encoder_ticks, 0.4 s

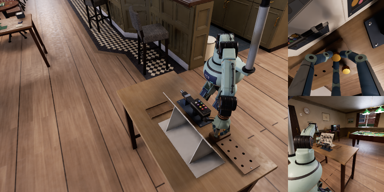R joints -46 60 50 -6 65 -156, 455 491 60, 1 0 -100, -91 -42 -1, 21, tips 0 -18 146, 17 10 146, -16 9 146. Torso joints 277. Base. Camera 1092 913 1003, -30 -68 -67, -88 47 -8
1524,2731,2615,1975,2783,269,21,0,-18,146,17,10,146,-16,9,146,277,0,0,2048

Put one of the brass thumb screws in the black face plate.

1521,2701,2610,1977,2817,268,7,0,-10,143,7,4,142,-8,4,142,277,0,0,2048
